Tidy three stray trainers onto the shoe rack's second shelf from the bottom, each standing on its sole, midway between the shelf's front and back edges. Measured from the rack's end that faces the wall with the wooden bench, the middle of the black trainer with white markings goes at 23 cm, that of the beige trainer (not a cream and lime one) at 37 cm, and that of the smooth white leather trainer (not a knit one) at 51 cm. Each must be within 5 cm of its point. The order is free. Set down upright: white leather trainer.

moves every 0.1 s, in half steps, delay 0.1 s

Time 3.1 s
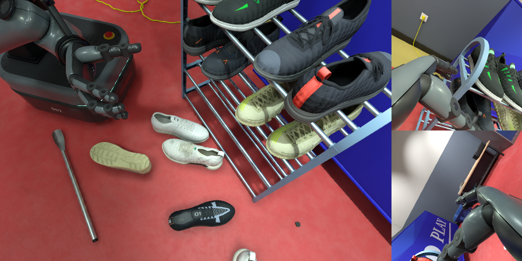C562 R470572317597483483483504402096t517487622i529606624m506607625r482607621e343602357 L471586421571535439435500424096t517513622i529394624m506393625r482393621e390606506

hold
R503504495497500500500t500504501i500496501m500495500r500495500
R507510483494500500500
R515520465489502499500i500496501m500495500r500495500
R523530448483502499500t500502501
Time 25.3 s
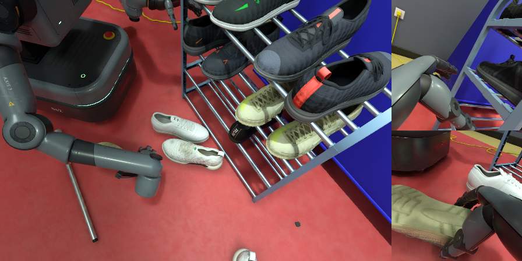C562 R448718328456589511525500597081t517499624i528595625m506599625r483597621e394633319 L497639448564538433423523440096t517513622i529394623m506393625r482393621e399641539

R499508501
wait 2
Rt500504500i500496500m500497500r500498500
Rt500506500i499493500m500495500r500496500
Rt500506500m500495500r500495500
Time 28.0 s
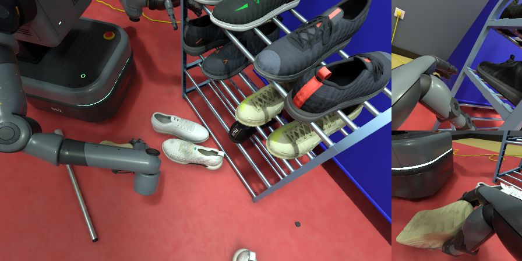C562 R441698329438577516525500597063t516506624i527586624m506586625r484583621e391627314 L497639448564538433423523440096t517513622i529394623m506393625r482393621e399642539

R455440510507500523500
R455450510506500522500
R461462510505500517500t503508500e480474486
R473474508503500513500
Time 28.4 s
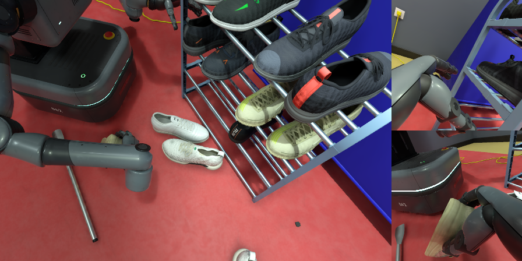C562 R431686332427565519525500597063t516506624i527586624m506586625r484583621e385621310 L497639448564537433423523440096t517513622i529394623m506393625r482393621e399642539

R483482505502500509500
R491492502
hold
hold
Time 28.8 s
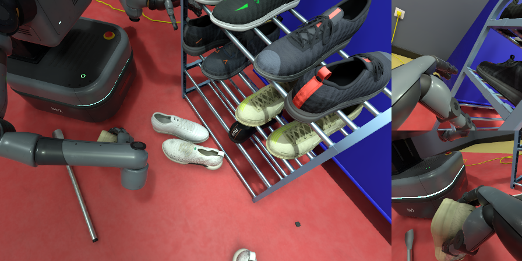C562 R428683333424561520525500597063t517507624i527586624m506586625r484583621e382618309 L497639448564538433423523440096t517513622i529394623m506393625r482393621e399641539

R500498500t502517499i499489500m500497500r500498500
Rt502531496i498482499m500493499r500496500
R500488500500500497500t504542491i498475497m500489498r500494499
R503476500502500493500
R504462499502498487500t505542490i498474496m500488498
R504450499503494482500r500494500
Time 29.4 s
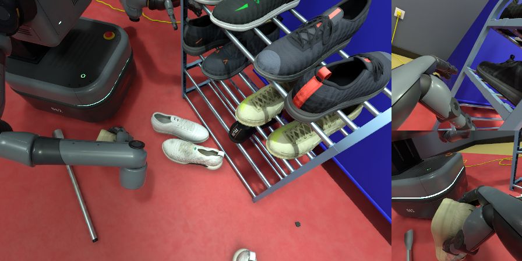C562 R428680333425563520525499597060t517509624i527586625m506585624r484582621e381617308 L497639448564538433423523440096t517513622i529394623m506393625r482393621e399641539

R507442499503494476500
R510438499505494469500
R511444498505492466500
R511452498505492466500
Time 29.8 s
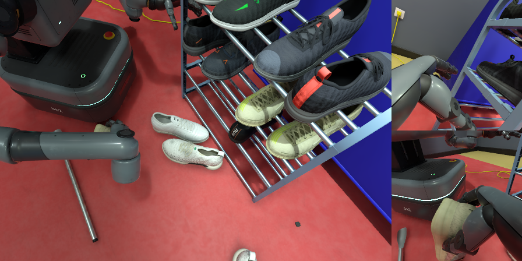C562 R430669333438576518520493598060t517509624i527586625m506585624r484582621e375608305 L497639448564538433423523440096t517513622i529394623m506393625r482393621e399641539

R513458499505492466500
R516462500505492466500
R516468500505492466500
R514474501504492465500
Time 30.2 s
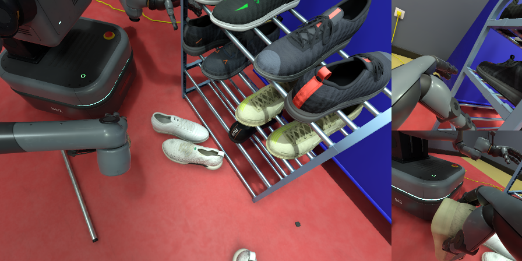C562 R434660332459590518510485598060t517509624i527586625m506585624r484582621e370601304 L497639448564537433423523440096t517513622i529394623m506393625r482393621e399641539

R517476504504492465500
R518476503505492466500e484472500
R520480501506492465500
R521482503505492463500
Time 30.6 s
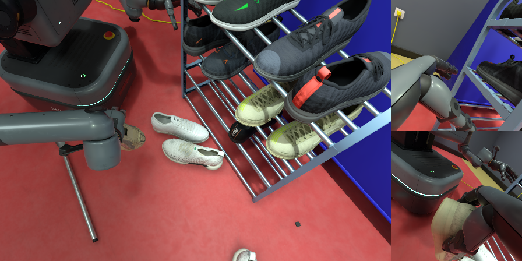C562 R439655333483597519499481598060t517509624i527586625m506585624r484582621e366594304 L497639448564538433423523440096t517513622i529394623m506393625r482393621e399642539

R522486504504492465500
R522490504504492465500
R522494504504492465500
R524494506505492463500
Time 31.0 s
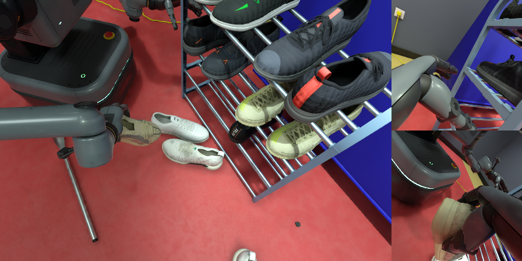C562 R444652334509597521488480597060t517509624i527586625m506585624r484582621e362591305 L497639448564538433423523440096t517513622i529394623m506393625r482393621e399642539

R524496506505492463500e487508501
R527500506504492465500e489516502
R527504506504492465500e489528502
R528508507505492463500e491536502 Le500498500
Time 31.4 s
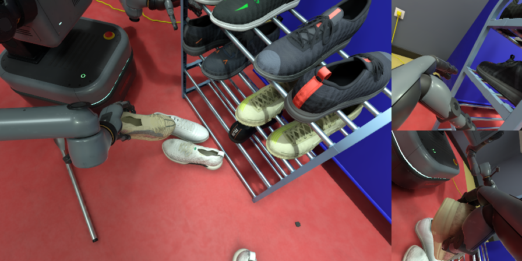C562 R451652335533591525476482595060t518509624i527586625m506585624r484582621e359594305 L497639448564538433423523440096t517513622i529394623m506393625r482393621e399642539

R531510508505492463500e496540504
R531512508505492463500
R532518509504492465500
R535520509504492465500
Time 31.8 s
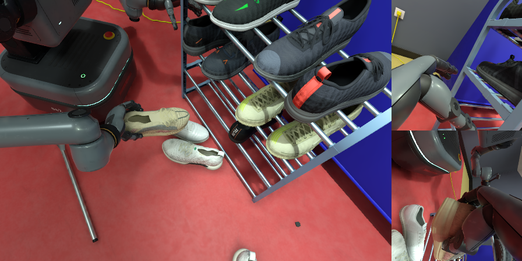C562 R458654337555578532465486593060t518509624i527586625m506585624r484582621e358603306 L497639448564538433423523440096t517513622i529394623m506393625r482393621e399642539

R536526511505492463500
R536530511504492465500
R533526511503494468500t502542490i498473496
R526522509503494473500e512538513
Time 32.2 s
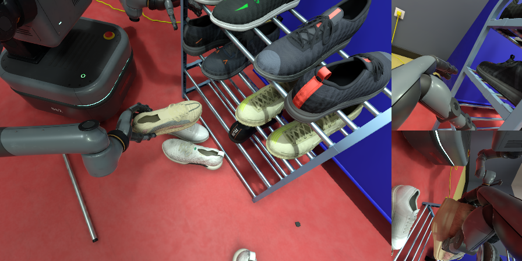C562 R467659339571560538457495590060t518509624i527586625m506585624r484582621e360616309 L497639448564538433423523440096t517513622i529394623m506393625r482393621e399642539

R519514507503496482500
R512508505502498487500
hold
R501500499
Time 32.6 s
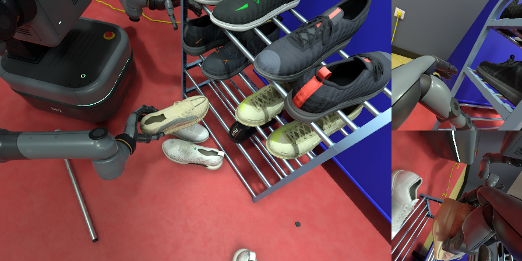C562 R472663341577548541453500588060t517509624i527586625m506585624r484582622e363623311 L497639448564538433423523440096t517513622i529394623m506393625r482393621e399641539

hold
R500498500500500497500
hold
hold
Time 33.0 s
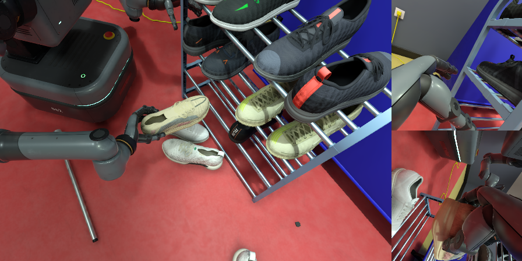C562 R472663341578547541453500588060t517509624i527586625m506585624r484582622e363623311 L497639448564538433423523440096t517513622i529394623m506393625r482393621e399641539

R511500506
R523500514
R542500527
R560500538501502501500
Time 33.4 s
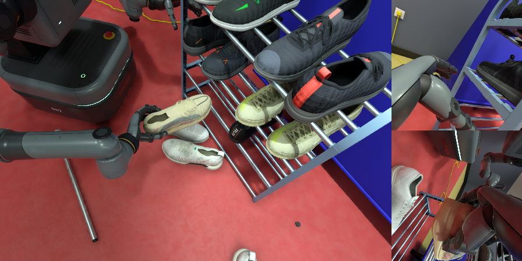C562 R475663343578547541453500588060t517509624i527586625m506585624r484582622e365624311 L497639448564538433423523440096t517513622i529394623m506393625r482393621e399641539

R577500544
R588502551e580518512
R589502555501502499500
R587502554
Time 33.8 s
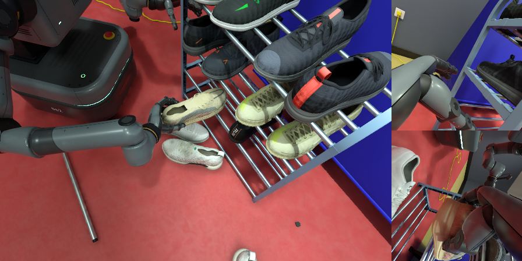C562 R491664353578547541453499589060t517509624i527586625m506585624r484582622e380629314 L497639448564538433423523440096t517513622i529394623m506393625r482393621e399642539

R585504551500502500500
R583504549
R578504546
R571506544
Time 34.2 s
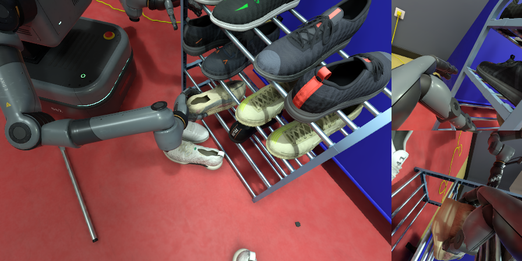C562 R511665364578548541454499589060t517509624i527586625m506585624r484582622e399632321 L497639448564538433423523440096t517513622i529394623m506393625r482393621e399642539

R560510538
R551512530e548494530
R536516519
R522516513
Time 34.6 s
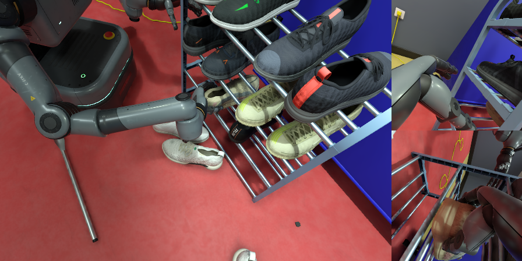C562 R524667373578548541454499589060t517509624i527586625m506585624r484582622e413632329 L497639448564538433423523440096t517513622i529394623m506393625r482393621e399642539

R511514506
R507508502
R503502503
hold
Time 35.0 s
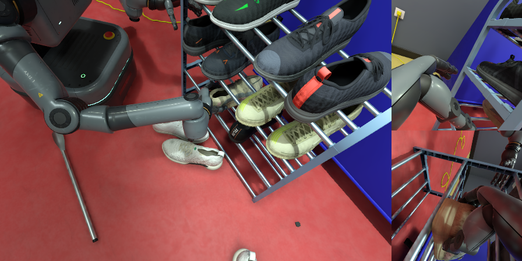C562 R528670375578548540454499589060t516509624i527586625m506585624r484582622e417632332 L497639448564538433423523440096t517513622i529394623m506393625r482393621e399642539

R500500500
hold
R500502500t503532494i498480498m500491499r500495499
Rt501511500i500493500m500497500r500498500
Rt500499500i500501500m500501500r500501500
Rt500499500i500501500m500501500
Rt500499500i500502500m500502500r500502500
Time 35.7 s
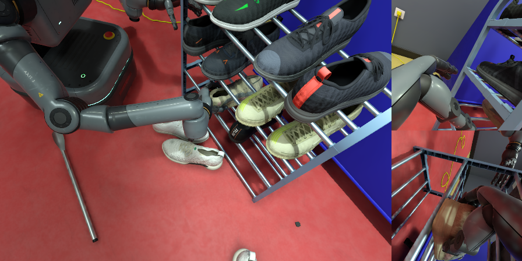C562 R528671375578547540455499589064t516507624i527587625m506586625r484583622e417632332 L497639448564538433423523440096t517513622i529394623m506393625r482393621e399641539

Rt500499500i500502500m500502500r500503500
Rt501495500i501505500m500506500r499506500
Rt501490499i501510500m500510500r499510500
R500498500t501490500i501510500m500510500r499511499
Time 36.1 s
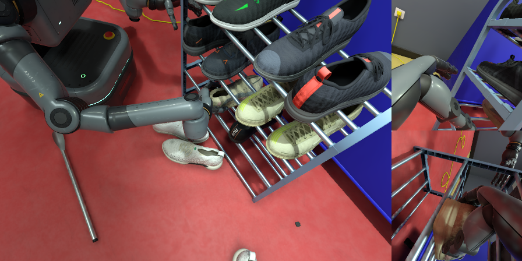C562 R528671375578547540455499589071t516503624i528591625m506591625r484588622e417632332 L497639448564538433423523440096t517513622i529394623m506393625r482393621e399642539

Rt500494500i500505500m500505500
Rt500499500i500499500m500501500
Rt500501500r500501500
hold
hold
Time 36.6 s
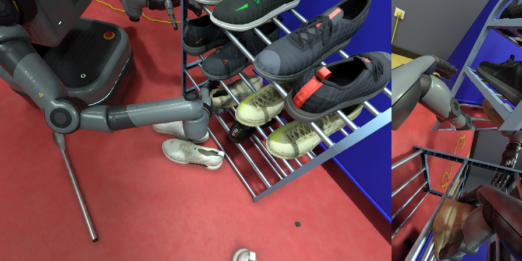C562 R528671375578547540455499589084t517496623i528597625m506598625r483597621e417632332 L497639448564538433423523440096t517513622i529394623m506393625r482393621e399642539

R493498495
R484496490
R471494483499500501500
R458494476
R447494470500502500500
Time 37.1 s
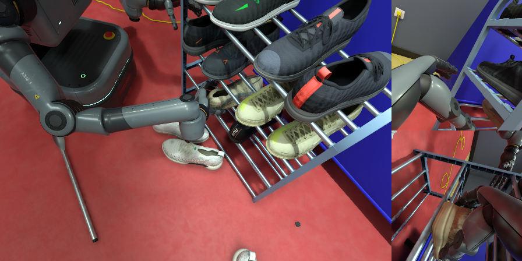C562 R524670372578548540455499589084t517496623i528597625m506598625r483597621e413633329 L497639448564538433423523440096t517513622i529394623m506393625r482393621e399642539

R442498468e438498464
R462498481e462486469
R486500493e491478478
R496502498500502500500t500497500i500503500m500502500r500503500e498476483
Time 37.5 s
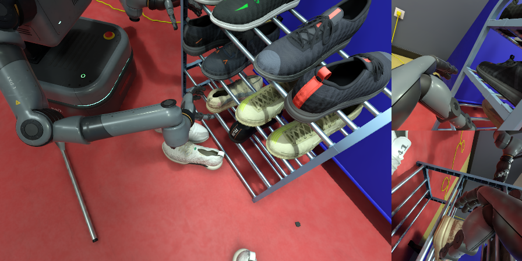C562 R514669367579548539456500590084t517496623i528597625m506598625r483597621e402632322 L497639448564537433423523440096t517513622i529394623m506393625r482393621e399641539

R476512494500508500500t500496500i500504500m500504500r500504500e473488481
R452528494501514501500e443502478
R447548504503520503500
R449560518503526503500
